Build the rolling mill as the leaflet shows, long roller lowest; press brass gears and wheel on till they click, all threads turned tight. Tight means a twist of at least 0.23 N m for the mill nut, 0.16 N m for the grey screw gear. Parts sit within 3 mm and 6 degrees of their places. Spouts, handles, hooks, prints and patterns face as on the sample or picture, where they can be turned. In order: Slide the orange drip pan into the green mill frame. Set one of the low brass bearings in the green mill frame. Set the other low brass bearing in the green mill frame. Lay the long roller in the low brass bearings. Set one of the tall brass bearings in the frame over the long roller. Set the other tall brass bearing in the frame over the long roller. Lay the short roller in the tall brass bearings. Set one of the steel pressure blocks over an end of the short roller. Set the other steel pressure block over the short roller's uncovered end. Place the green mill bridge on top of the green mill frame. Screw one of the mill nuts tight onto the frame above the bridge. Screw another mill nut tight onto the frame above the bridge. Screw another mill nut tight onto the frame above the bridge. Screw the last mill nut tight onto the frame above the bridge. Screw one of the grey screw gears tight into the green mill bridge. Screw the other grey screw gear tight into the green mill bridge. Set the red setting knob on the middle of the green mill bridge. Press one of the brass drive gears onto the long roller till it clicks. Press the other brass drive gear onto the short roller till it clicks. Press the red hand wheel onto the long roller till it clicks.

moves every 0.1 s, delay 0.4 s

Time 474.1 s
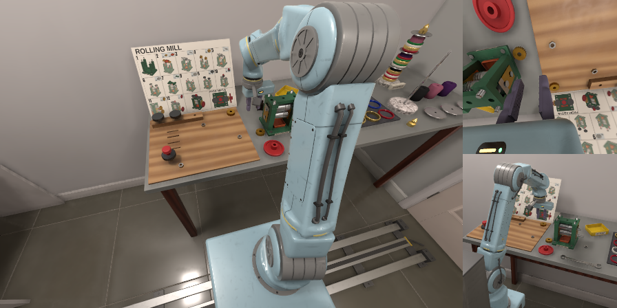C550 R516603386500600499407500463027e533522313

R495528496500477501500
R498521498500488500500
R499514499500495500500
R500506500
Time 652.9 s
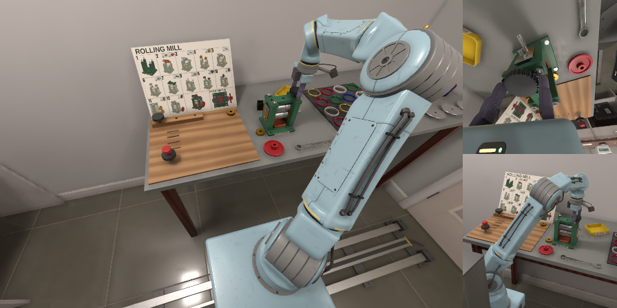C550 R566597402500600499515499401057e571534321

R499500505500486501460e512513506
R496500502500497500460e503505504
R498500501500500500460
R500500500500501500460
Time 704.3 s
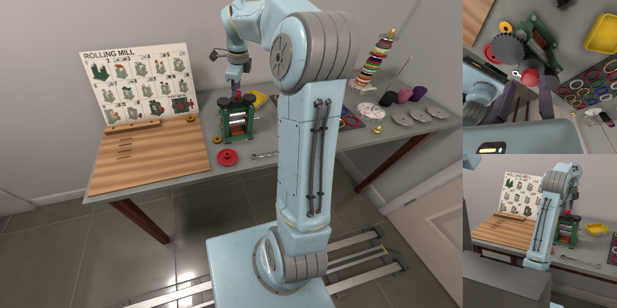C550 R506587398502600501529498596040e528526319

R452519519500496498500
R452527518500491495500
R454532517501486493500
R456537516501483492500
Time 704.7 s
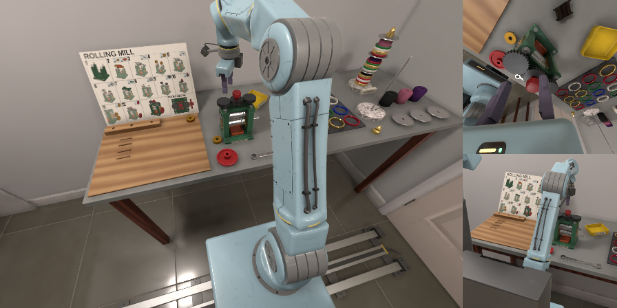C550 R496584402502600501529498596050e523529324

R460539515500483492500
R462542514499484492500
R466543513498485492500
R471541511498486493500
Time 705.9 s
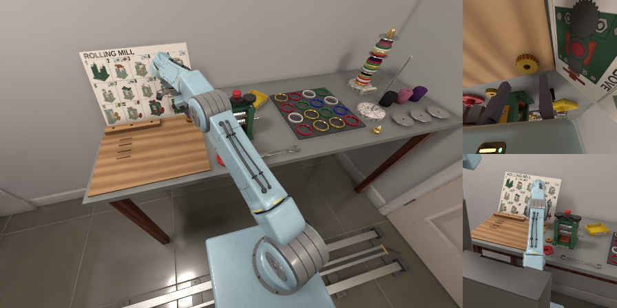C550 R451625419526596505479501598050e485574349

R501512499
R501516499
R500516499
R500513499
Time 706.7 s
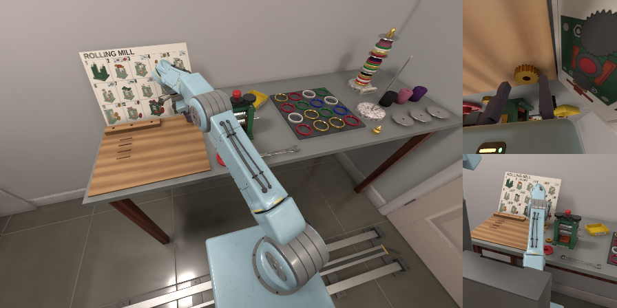C550 R451632419526596505479500598050e485574350

hold
hold
hold
R500495500
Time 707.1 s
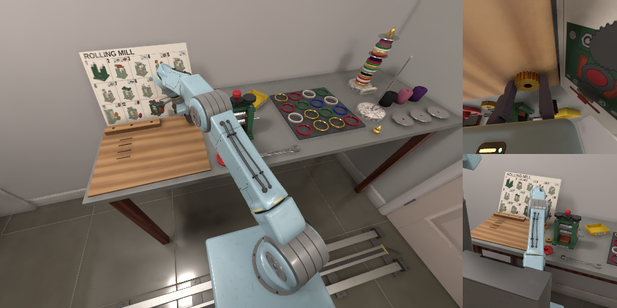C550 R451635418526596505479500598038e485574350

R502489501
R509484504e509494502
R519483508500500501500
R532482513499500507500
R542483515497500513500
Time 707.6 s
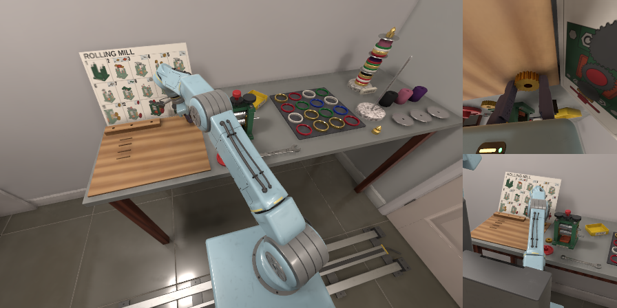C550 R451634418526596505479501598037e485574350

R549484516494500520500
R550486515493499526500
R550487513493499528500
R552488511492500529500
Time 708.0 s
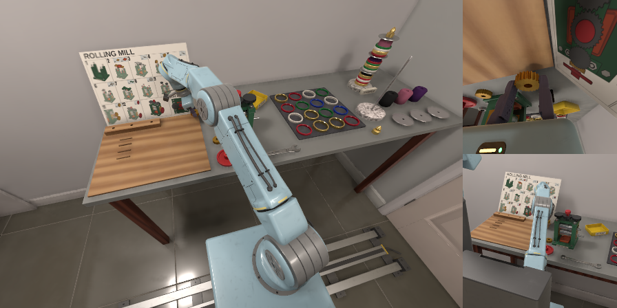C550 R459627422522598505479500598037e493568351

R553490508492500529500
R554492505493499529500e569510507
R554493500493499529500
R555495496493500529500
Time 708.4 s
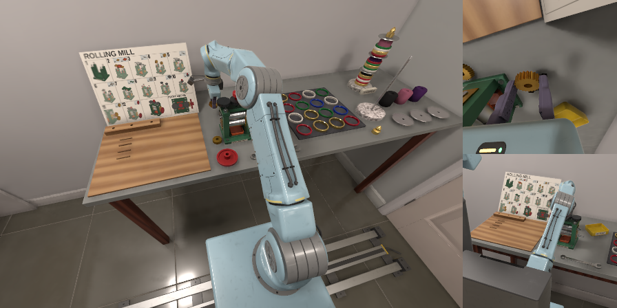C550 R481621428486599496479501598037e520560355

R553498490493500529500
R553502483492499529500
R548505474493499528500
R540509467493500527500e559520481
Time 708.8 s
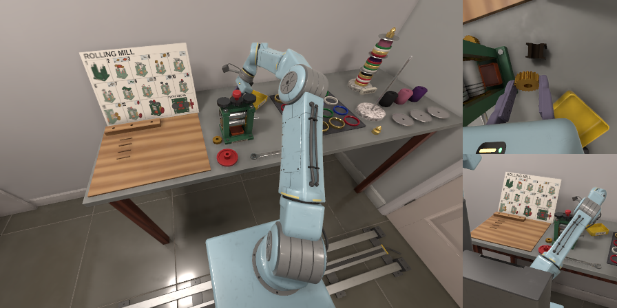C550 R505617430445582486477502597037e550563358

R526510464494500522500
R513512465496499515500
R501509473498499508500
R496506485
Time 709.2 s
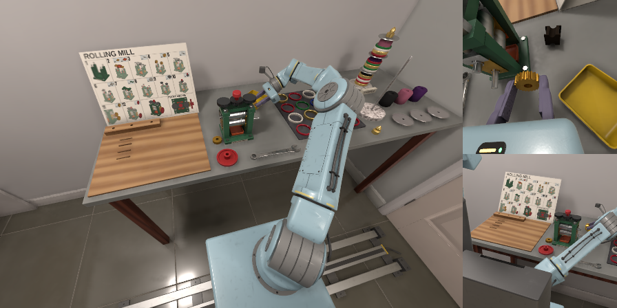C550 R527617422416549479477502597037e576571354

R495503493
hold
hold
hold
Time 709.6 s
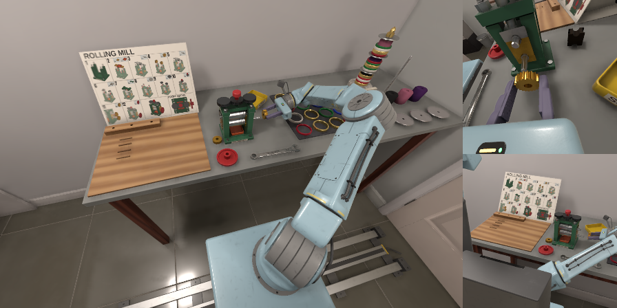C550 R534621408406526477477501597037e592574346

R497500499
R494500497500500501500
R492500497
R493500498
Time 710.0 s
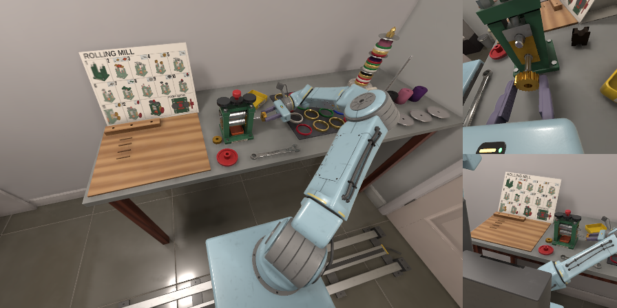C550 R533622406406526477476501597037e592573345

R492499498
R491499497
R489500497
R487500497
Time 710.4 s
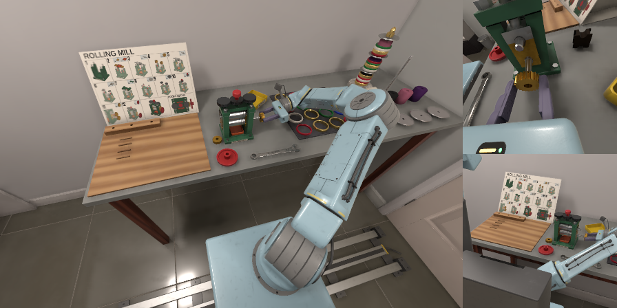C550 R531622405406525477476501597037e592573345

R486500496
R488500497
R489500497
R491499498
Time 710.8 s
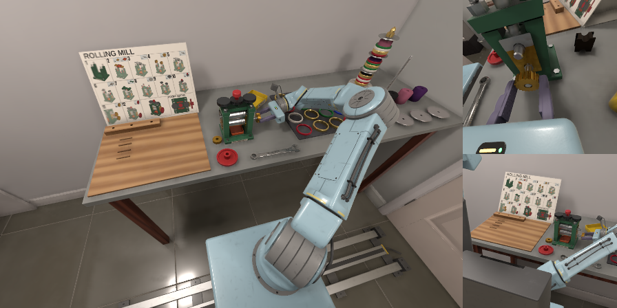C550 R526622404406525477476501597037e590571345

R492499498
R492500498
R495500499
R498500500
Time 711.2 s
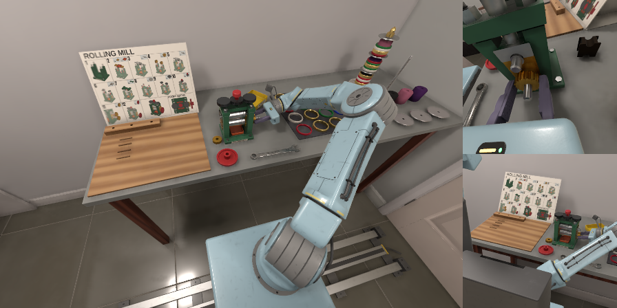C550 R521622403406525477476501597037e588569346

R502500500
R504500501
R504500501
hold
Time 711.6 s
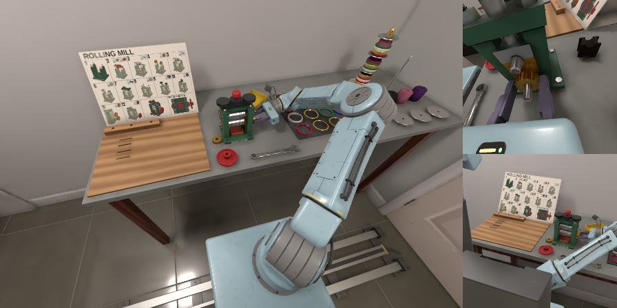C550 R521622403406525477476501597037e588569346

hold
R502500501500500500510
R502500501500500500508
Re504503500
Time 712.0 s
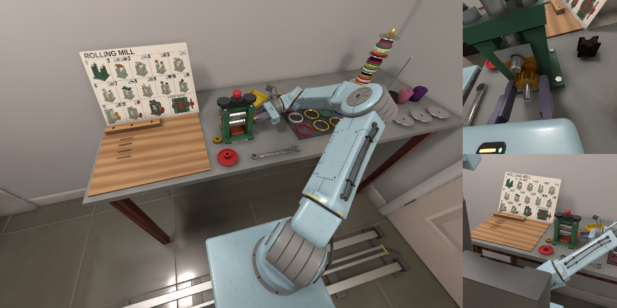C550 R522622403406525477476501597037e588569346

R501500500
R501500500
R503500501
R507500503
R515501505500500499500
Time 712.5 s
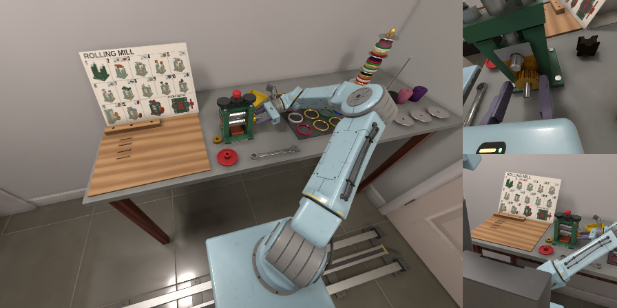C550 R522622403406525477476501597046e589570346

R524500505500500497505
R526496497502500493500
R523493486503500489500
R515491475504500483500
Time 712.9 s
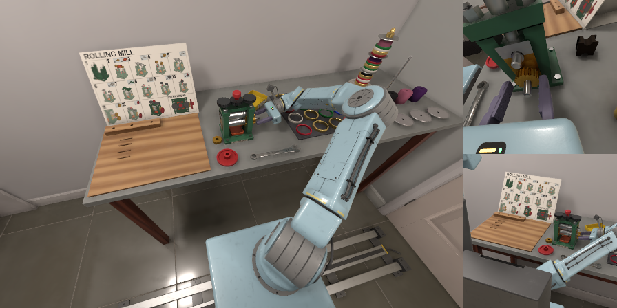C550 R524622404406525477476501597046e590571346

R506492468505500478500e485449467
R492494463507499474500e475444464
R481498461507499472500e461442464
R473500462507500471500e447445466
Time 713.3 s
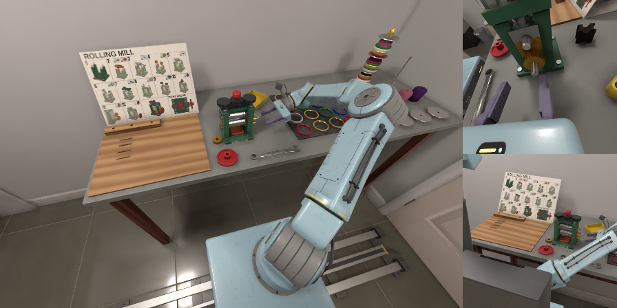C550 R534621402409535478476501597051e591566341

R470502465507500470500e439452467
R467501469508500470500e436460468
R465499472508500470500e437468470
R466497478506500473500e447480477
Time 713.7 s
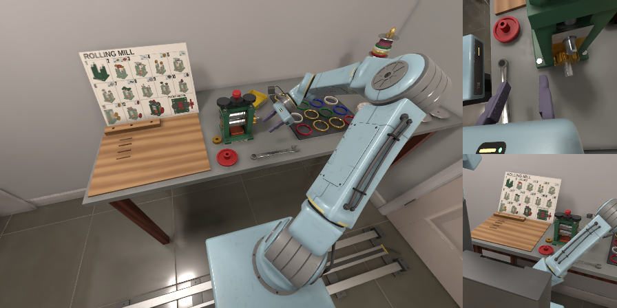C550 R531618386429568482476501597051e580542326

R467496484505500475500
R468495488506500476500
R468494493506500477500
R467493497505500478500
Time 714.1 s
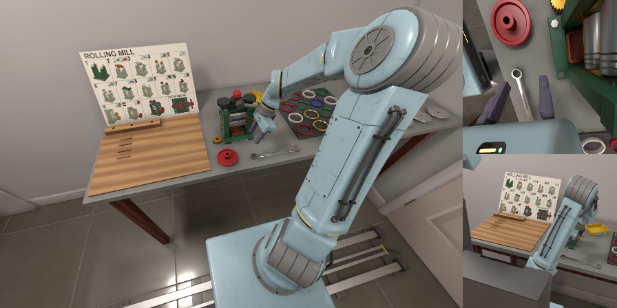C550 R517619372466594491477501597051e553524313

R467496505506500477500
R467500514507500475500
R471506526506500477500
R477511536505500480500
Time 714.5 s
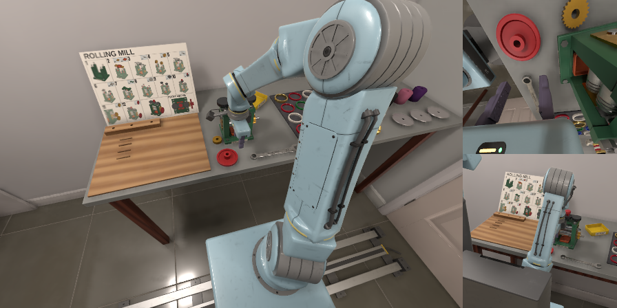C550 R503616367502600500477501597051e535520308

R484516537504500486500
R488520530
R493519519501500499500e492518521
R497518509
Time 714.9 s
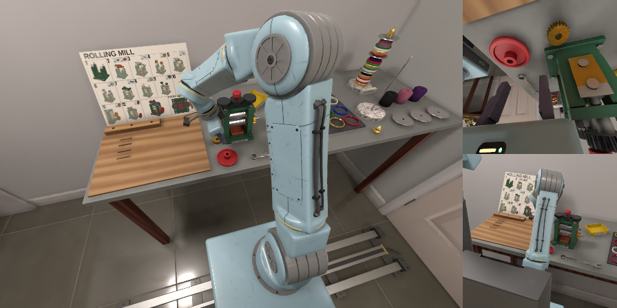C550 R489616373537592508477501597051e519527319

R500511502
hold
hold
R500501499
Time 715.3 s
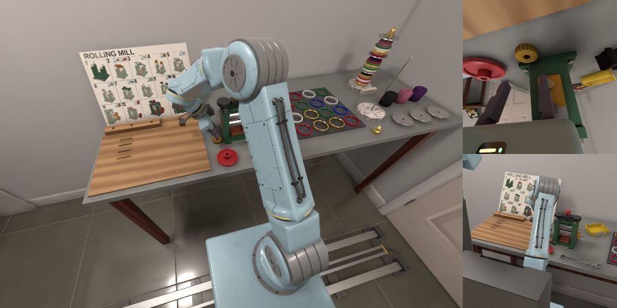C550 R483624386549587511478501597051e509538332

R500504499
R500508499
R500512499
R500515499
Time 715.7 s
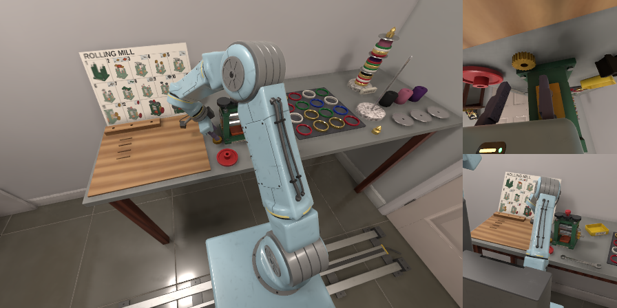C550 R483627387549587511477500597051e509539333

R500514499
R500510499
R501508498
R501507498500500500460
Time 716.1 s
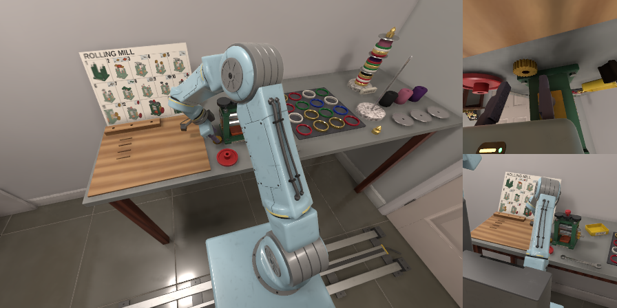C550 R483631386549587511477500597051e508540334

R500504499500500499460
R500501500500500500460
R500500500500500500460
hold
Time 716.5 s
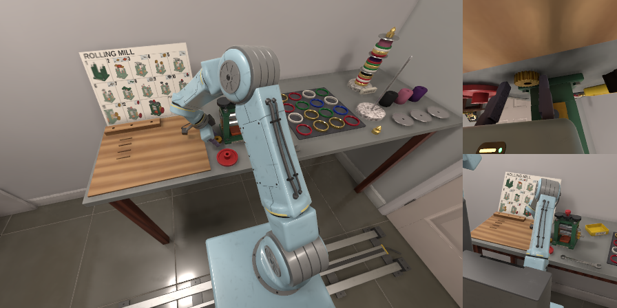C550 R484636385549587511477500597051e507542336

hold
R500498500
R500494500
R500489500
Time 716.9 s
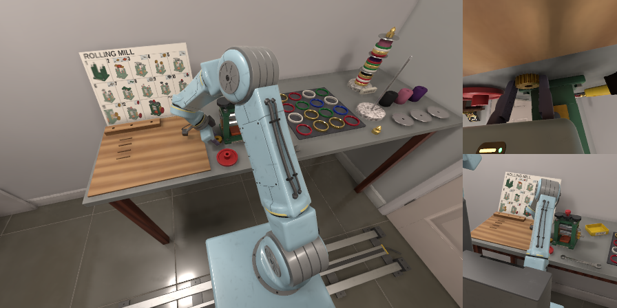C550 R484636385549586511477500597037e507542336

R501482499
R502475496
R509472486499500501500
R516473476499500504500
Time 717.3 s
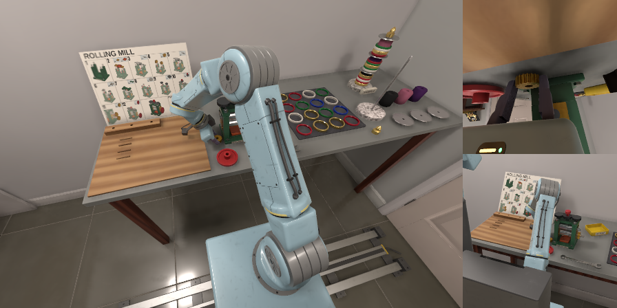C550 R484635385549586511477500597037e507542336

R522475469497499513500e538469467
R525480469495499521500e546469462
R530487477494499524500e540473460
R532493486493499524500e529481464
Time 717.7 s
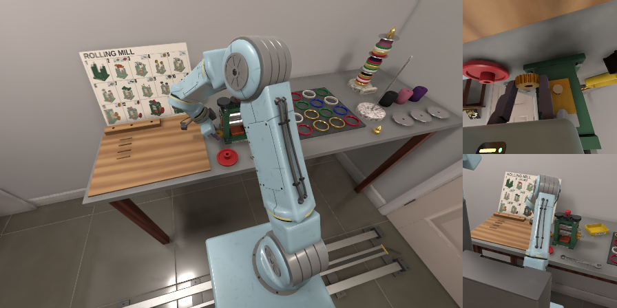C550 R486624381548587511477501597037e510536330

R535498497493499525500e523489476
R536501506494500525500e521495489
R535502512494500525500e524501503
R533501516494499525500
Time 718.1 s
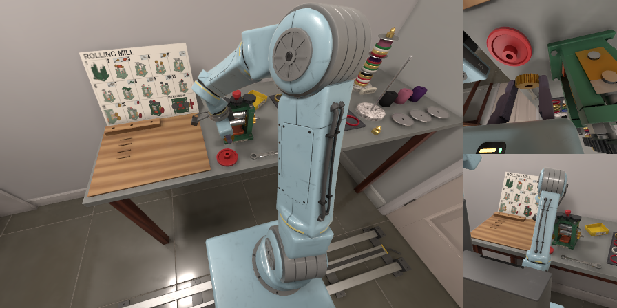C550 R498617370519598505476500597037e527523313

R534499521495499526500
R534497527495499528500
R532495531494498529500
R530494536494498530500
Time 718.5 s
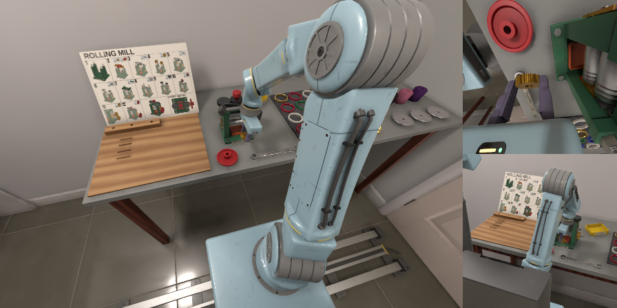C550 R513617372481598496476499597037e537520308

R526493538495499529500
R517493537495500526500
R506494535496499522500e533541532
R495497530497499515500e519533527
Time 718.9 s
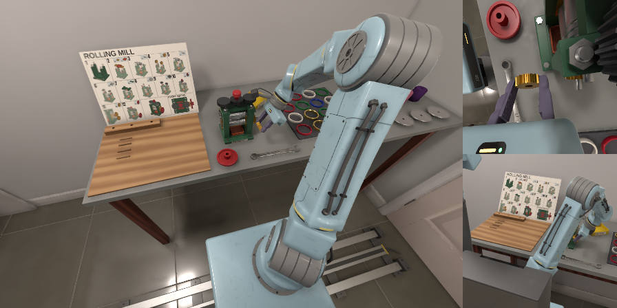C550 R528615385442581488475497597037e555528320

R487499523498500508500
R483499511499500503500
R487499502500500501500
hold
